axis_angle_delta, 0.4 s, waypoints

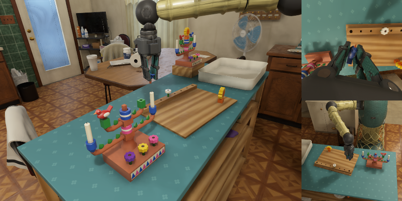R 924 -229 197, 1 0 -100, -52 -85 0, 19. Camera 503 370 436, 52 -73 -44, -83 -56 -5

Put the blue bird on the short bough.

position: -2.4 5.3 3.1; rotation: 0.02 0.01 -1.00 25.7; gripper: 1.4
